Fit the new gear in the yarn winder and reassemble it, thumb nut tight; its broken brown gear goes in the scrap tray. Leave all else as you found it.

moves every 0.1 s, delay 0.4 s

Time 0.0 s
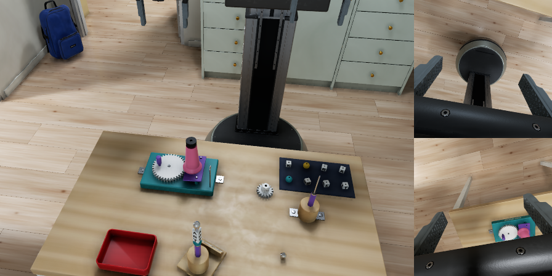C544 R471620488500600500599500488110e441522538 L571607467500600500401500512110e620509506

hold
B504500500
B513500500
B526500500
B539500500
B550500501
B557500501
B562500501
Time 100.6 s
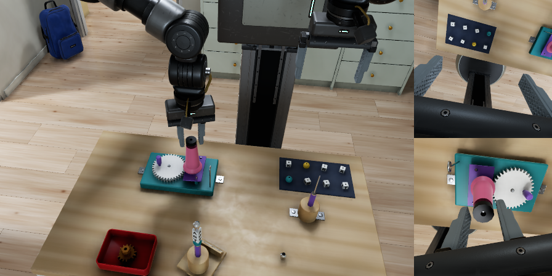C544 R491661411500600500408500461037e443561432 L564608405500600500401500512110e612509444

R500500501500441500500e503494501
R500500500500441500500
R500500500501441500500
R500499500500440500500
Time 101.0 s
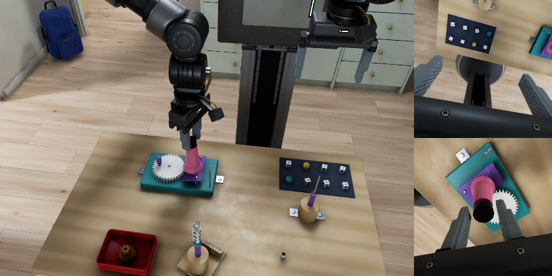C544 R491661411500600500468500405037e444559432 L564608405500600500401500512110e612509444

R500499500500442500500e503492501
R500500500500446500500
R500500500500453500500
R500500500500470500500
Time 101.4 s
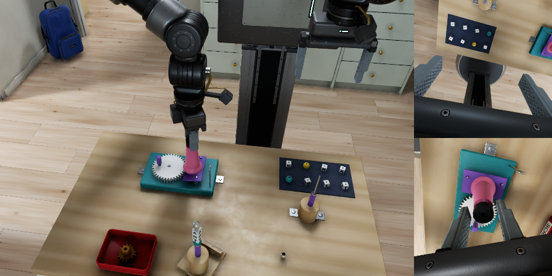C544 R491661411500600500548500412037e445557432 L564608405500600500401500512110e612509444

hold
R500500500
hold
hold
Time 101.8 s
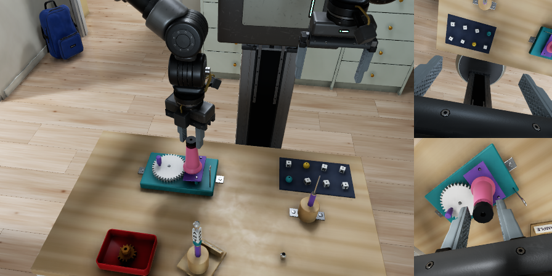C544 R491661411500600500591500458037e446555432 L564608405500600500401500512110e612509444

R500500500500500500486
hold
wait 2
R500500500500510500500
R500500500500528500495
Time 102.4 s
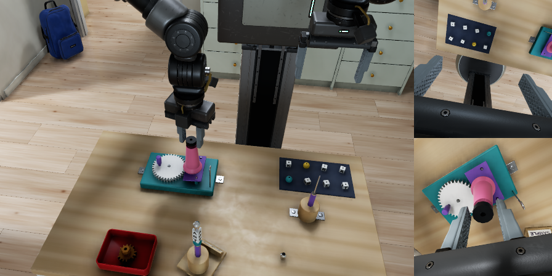C544 R491661411500600500592500460033e446555432 L564608405500600500401500512110e612509444

R500500500500544500500e501503499
R500500500500553500500
R500500500500557500500
R500500501500559500500
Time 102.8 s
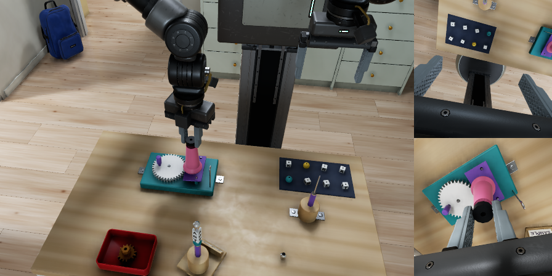C544 R491661411500600500587500451026e445556432 L564608405500600500401500512110e612509444

R500500501500560500500e498503500
R500500501500560500500
R500500501500559500500
R500500501500559500500
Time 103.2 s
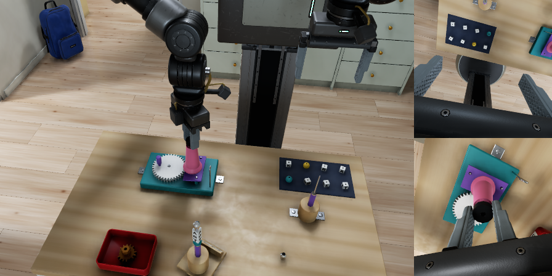C544 R491661411500600500532500405026e444558432 L564608405500600500401500512110e612509444

R500500501500559500500e499504499
R500500501500559500500
R500500501500560500500
R500500501500559500500
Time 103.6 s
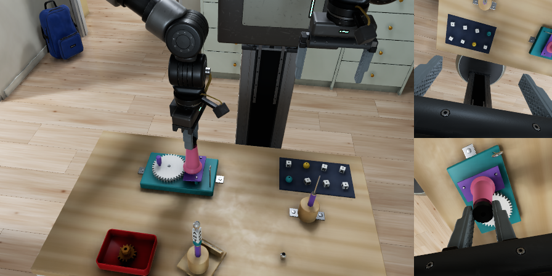C544 R491661411500600500451500413026e443560432 L564608405500600500401500512110e612509444

R500500501500560500500e498503500
R501500501500559500500
R501500501500560500500
R501500501500559500500
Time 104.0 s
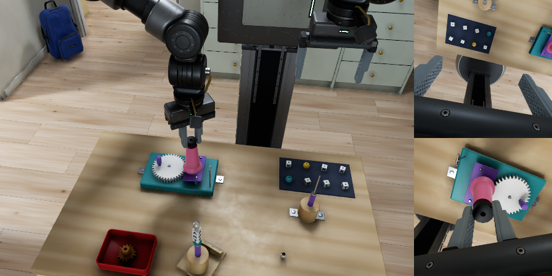C544 R491661411500600500403500478026e442562432 L564608405500600500401500512110e612509444

R501500501500559500500e498503500
R501500501500560500500
R501500501500560500500
R501500501500559500500
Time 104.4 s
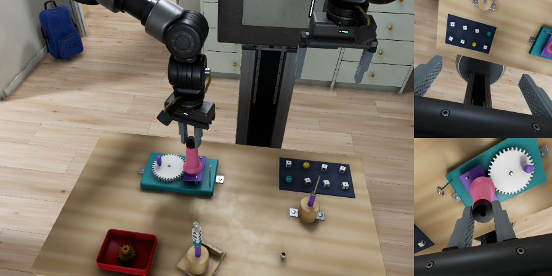C544 R491661411500600500418500557026e441564432 L564608405500600500401500512110e612509444

R501500501500559500500e498503500
R501500501500559500500
R501500501500557500500
R501500501500553500500
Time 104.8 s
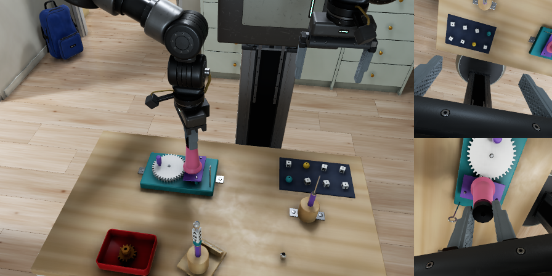C544 R491661411500600500487500599026e440566432 L564608405500600500401500512110e612509444

R501500501500539500500e502501499
R501500500500521500500
R501500500500506500511
hold
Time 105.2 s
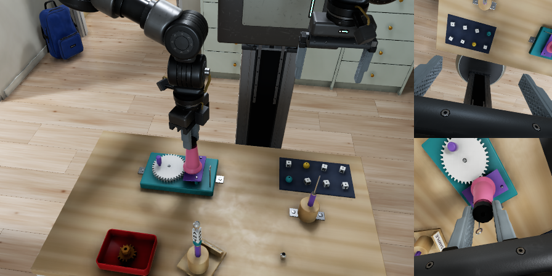C544 R491661411500600500562500578026e439568432 L564608405500600500401500512110e612509444

hold
hold
R499499500500490500500
R500499500500472500500
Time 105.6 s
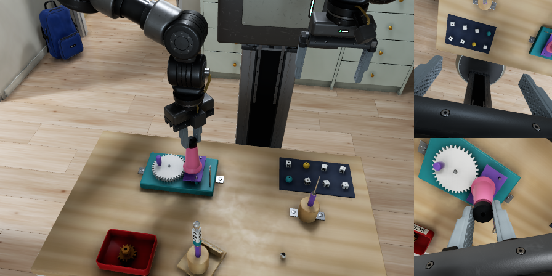C544 R491661411500600500581500559037e440568432 L564608405500600500401500512110e612509444

R500500500500456500500
R500500500500446501500
R500500500500443501500e504494499
R500500500500441500500
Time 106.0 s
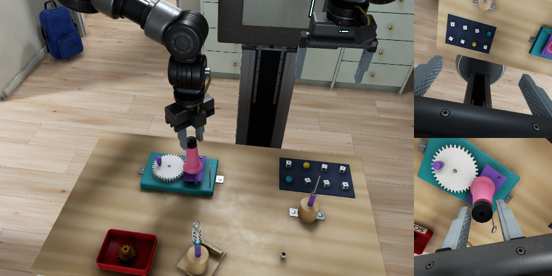C544 R491661411500600500575500566037e440567432 L564608405500600500401500512110e612509444

R500500501500440500500
R500500501500440500500e501494501
R500499500500441500500
R500499500500440500500
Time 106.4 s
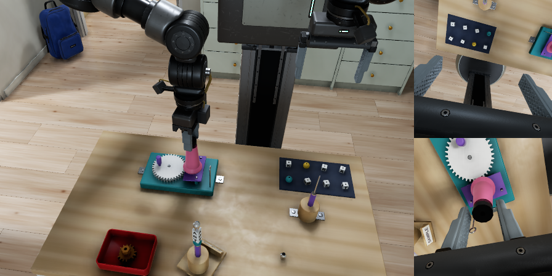C544 R491661411500600500510500599037e441566432 L564608405500600500401500512110e612509444

R501500500500441500500e503494500
R500500500500441500500
R500500500500441500500
R500500500500441500500
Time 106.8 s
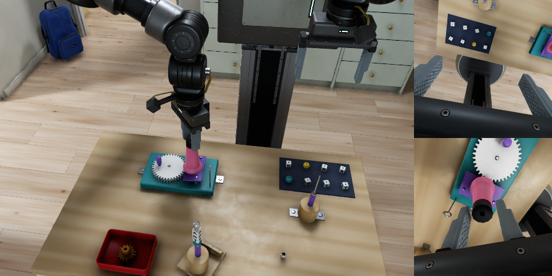C544 R491661411500600500433500574037e441564432 L564608405500600500401500512110e612509444

R500500500500441500500e504495500
R500499500500440500500
R500499501500441500500
R500500501500441500500e504495500
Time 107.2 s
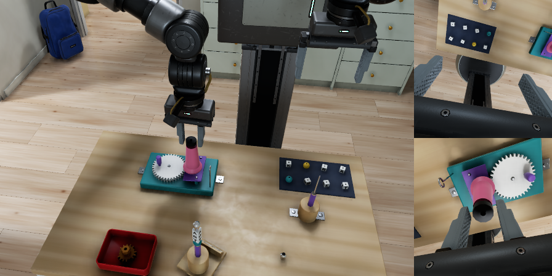C544 R491661411500600500400500501037e442562432 L564608405500600500401500512110e612509444

R500500500500440500500
R500500500500440500500
R500500500500441500500e505494500
R500500500500441500500
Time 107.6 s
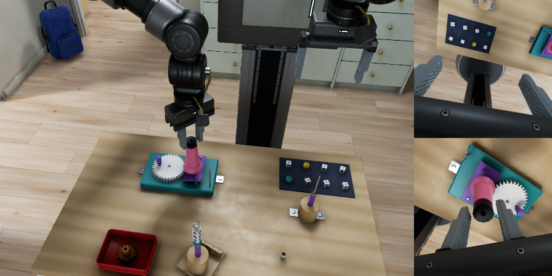C544 R491661411500600500432500427037e443560432 L564608405500600500401500512110e612509444

R501499500500441500500
R500499500500441500500
R500500500500443501500
R500500500500447501500e504494500
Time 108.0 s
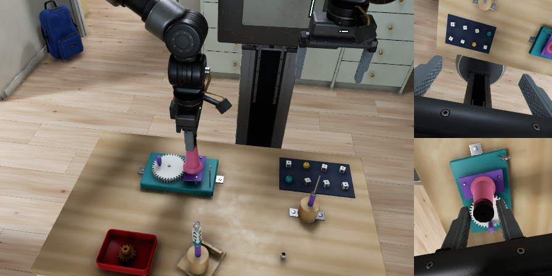C544 R491661411500600500509500400037e445557432 L564608405500600500401500512110e612509444

R500500500500461500500
R500500500500480500500
hold
hold
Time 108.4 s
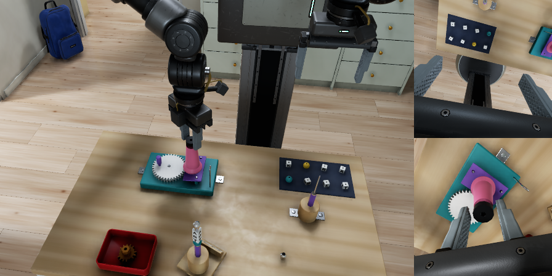C544 R491661411500600500578500437037e446556432 L564608405500600500401500512110e612509444

hold
R500500500500500500486
hold
hold
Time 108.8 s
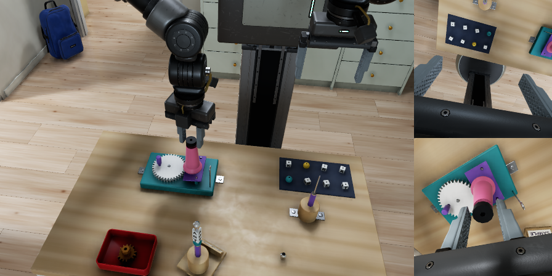C544 R491661411500600500592500460037e446555432 L564608405500600500401500512110e612509444

hold
hold
hold
R500500500500510500495
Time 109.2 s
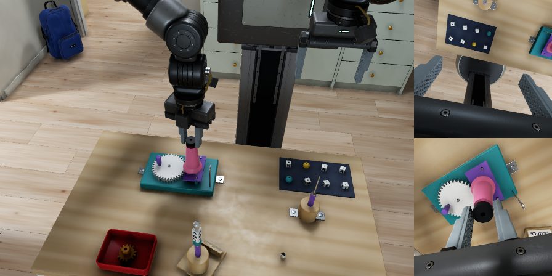C544 R491661411500600500592500460026e446556432 L564608405500600500401500512110e612509444

R500500500500528500500
R500500500500545500500e498501500
R500500500500554500500
R500500501500558500500
R500500501500559500500
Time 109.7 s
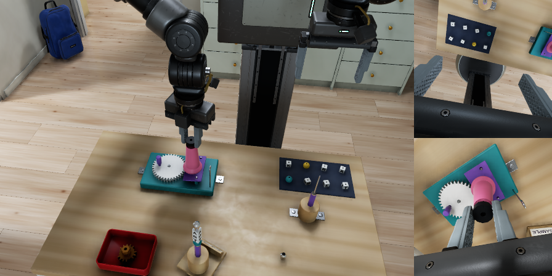C544 R491661411500600500584500445026e446556432 L564608405500600500401500512110e612509444

R500500501500559499500e498505500
R500500501500559499500
R500500501500559500500
R500500501500560500500
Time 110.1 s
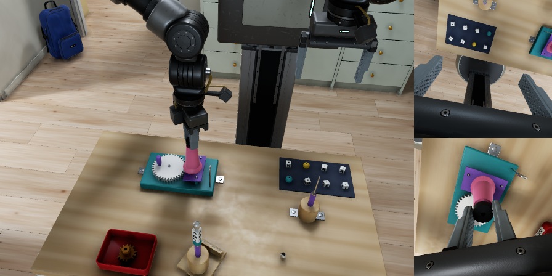C544 R491661411500600500521500402026e445558432 L564608405500600500401500512110e612509444

R500500501500559500500e497504500
R500500501500559500500
R500500501499559500500
R500500501499559500500e497504500
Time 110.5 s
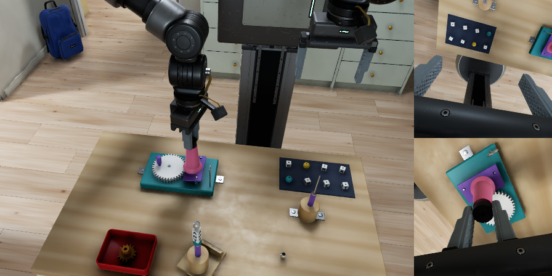C544 R491661411500600500442500419026e443560432 L564608405500600500401500512110e612509444

R500500501500559500500
R500500501500560500500
R501500501500559500500e498504500
R501500501500559500500
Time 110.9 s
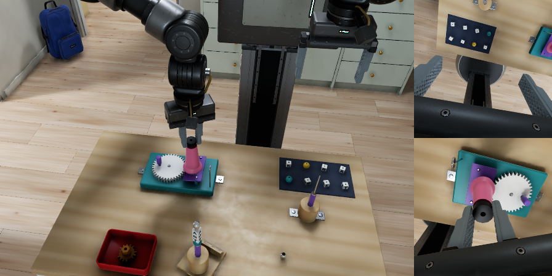C544 R491661411500600500401500487026e442562432 L564608405500600500401500512110e612509444

R501500501500559500500
R501500501500559500500
R501500501500560500500e498503500
R501500501500559500500
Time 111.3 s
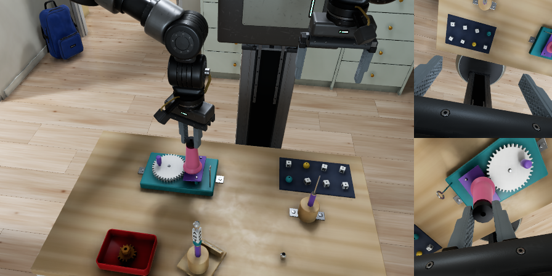C544 R491661411500600500424500565026e441564432 L564608405500600500401500512110e612509444

R501500501500560500500
R501500501500560500500
R501500501500557500500e498503500
R501500501500552500500
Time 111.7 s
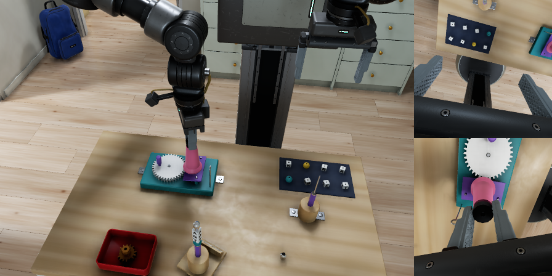C544 R491661411500600500497500600026e441566432 L564608405500600500401500512110e612509444

R501500501500539500500
R501500501500520500500
R501500501500506500511
hold
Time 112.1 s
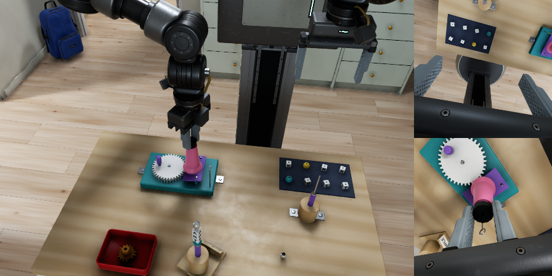C544 R491661411500600500569500572026e440568432 L564608405500600500401500512110e612509444

hold
hold
R500499500500490500500
R500500499500472500500
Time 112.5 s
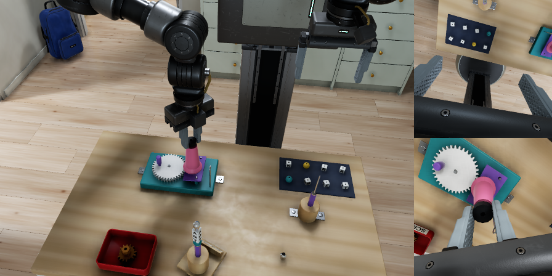C544 R491661411500600500581500559032e440568432 L564608405500600500401500512110e612509444

R500500499500456500500e502494500
R500500500500446500500
R500499500500443500500
R500499500500441500500
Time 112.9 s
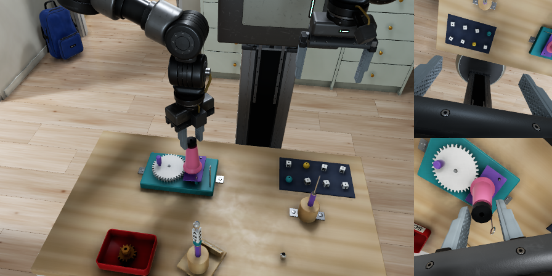C544 R491661411500600500570500571037e440568432 L564608405500600500401500512110e612509444

R500500500500441500500e503493500
R500500500500441500500
R500500500500441500500
R500500500500440500500
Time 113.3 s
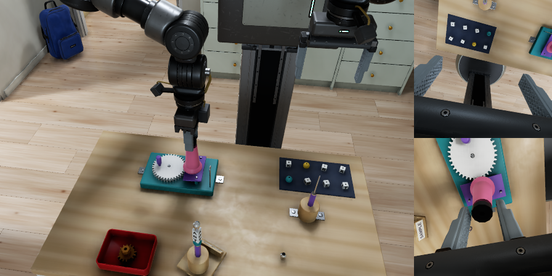C544 R491661411500600500499500600037e440566432 L564608405500600500401500512110e612509444

R500500500500441500500e504494500
R500499500500441500500
R500499500500441500500
R500500501500440500500e501494501
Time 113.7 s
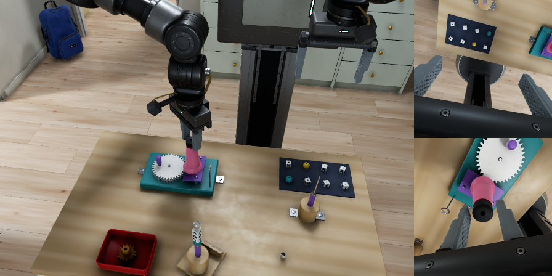C544 R491661411500600501426500567037e441565432 L564608405500600500401500512110e612509444

R500500501500441500500
R500500500500441500500
R500500500500440500500
R500500500500440500500e502493501
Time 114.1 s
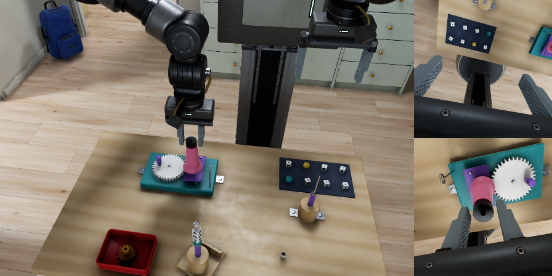C544 R491661411500600500401500490037e442562432 L564608405500600500401500512110e612509444

R500500500500441500500
R500499500500440500500
R500499500500440500500e503494501
R500500501500440500500
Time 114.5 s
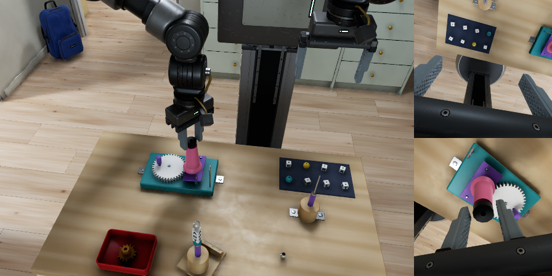C544 R491661411500600500440500420037e443560432 L564608405500600500401500512110e612509444

R500500501500441500500
R500500500500441500500e504494500
R500500499500444500500
R500500499500448500500
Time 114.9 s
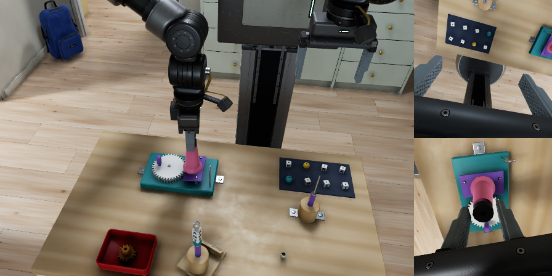C544 R491661411500600500519500402037e445558432 L564608405500600500401500512110e612509444

R500500500501461501500
R500500501500479500500
R501500500500494500500
R500500500
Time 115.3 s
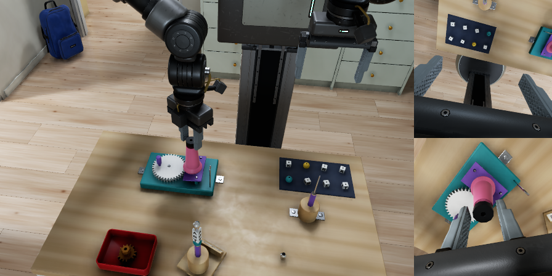C544 R491661411500600500583500444037e446556432 L564608405500600500401500512110e612509444

hold
R500499500500500500486
hold
hold
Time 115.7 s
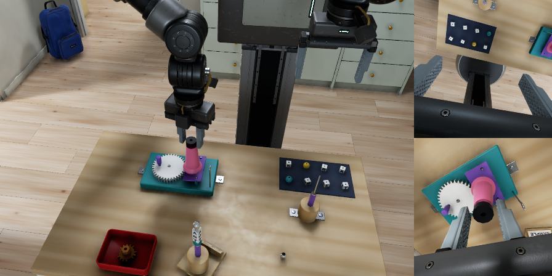C544 R491661411500600500592500460037e446556432 L564608405500600500401500512110e612509444

R500500501
R500500501500503500500
R500500501500519500500
R500500501500536500495
R500500501500550500500e500504499
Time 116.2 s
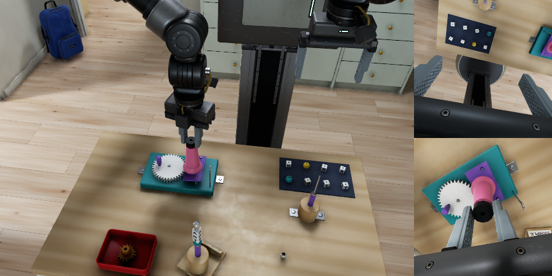C544 R491661411500600500592500460026e446555432 L564608405500600500401500512110e612509444

R500500501500556500500
R500500501500560500500
R500500501500560500500e497505500
R500500501500559500500
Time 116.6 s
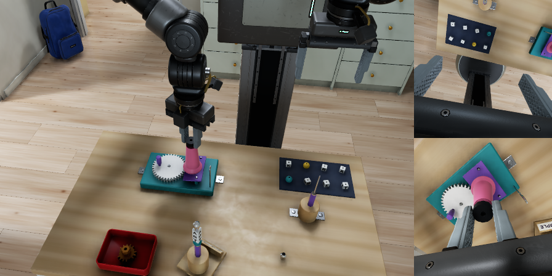C544 R491661411500600500574500432026e445557432 L564608405500600500401500512110e612509444

R500500501500559500500
R500500501500559500500e499505499
R500500501500559500500
R500500501500560500500
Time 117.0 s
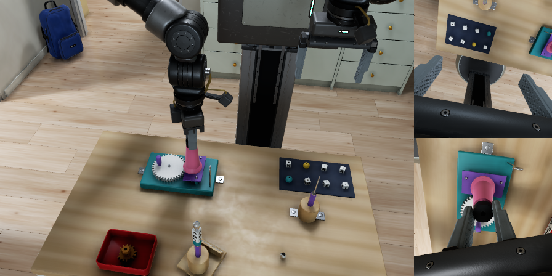C544 R491661411500600500500500400026e444559432 L564608405500600500401500512110e612509444

R500500501500560500500e497505500
R500500501500559500500
R500500501500560500500
R500500501500559500500e500505499
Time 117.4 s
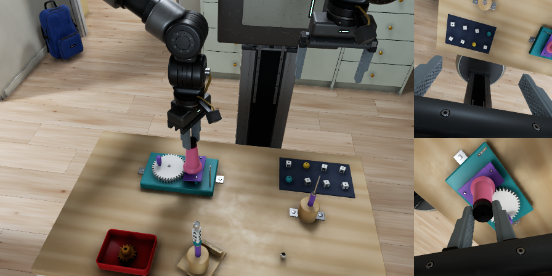C544 R491661411500600500427500432026e443561432 L564608405500600500401500512110e612509444

R500500501500560500500
R500500501500559500500
R500500501500559500500e498504500
R500500501500559500500
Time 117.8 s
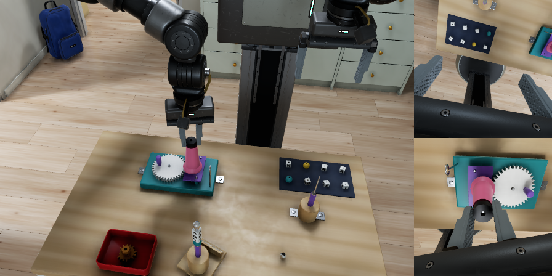C544 R491661411500600500400500509026e442563432 L564608405500600500401500512110e612509444

R501500501500560500500
R501500501500560500500
R501500501500559500500e500503499
R501500501500559500500
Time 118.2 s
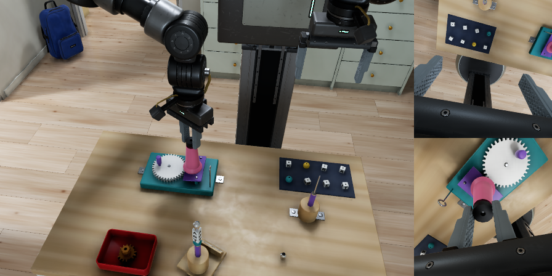C544 R491661411500600500439500579026e441565432 L564608405500600500401500512110e612509444

R501500501500559500500
R501500501500555500500
R500500501500548500500e499503500
R500500501500529500500
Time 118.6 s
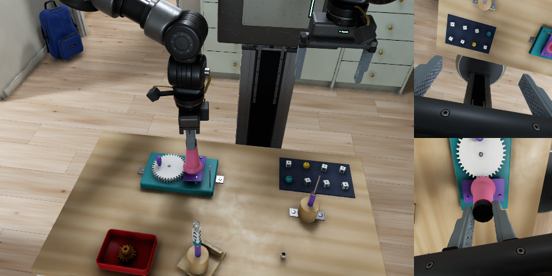C544 R491661411500600500518500598026e440567432 L564608405500600500401500512110e612509444

R500500501500511500511
R500500501500502500500
hold
hold
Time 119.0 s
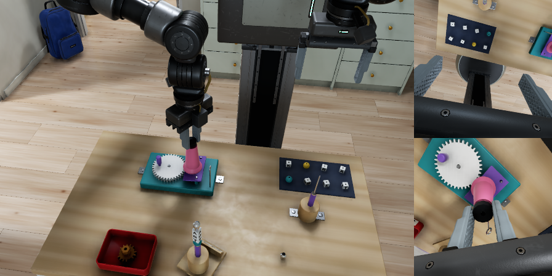C544 R491661411500600500578500563026e440568432 L564608405500600500401500512110e612509444

R501500500500497500500
R501500499500482500500
R500500500500464500500
R500500500500451500500e503494500
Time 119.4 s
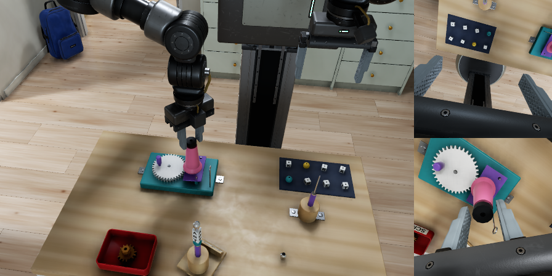C544 R491661411500600500581500559037e439568432 L564608405500600500401500512110e612509444

R500500500500445500500
R500499500500443501500
R500499500500442500500
R500500500500442500500e503494500
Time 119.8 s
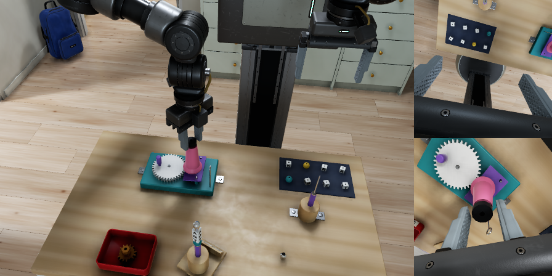C544 R491661411500600500557500582037e440567432 L564608405500600500401500512110e612509444

R500500500500442500500
R500500500500442500500
R500500500500442500500
R500500500500442500500e504494500
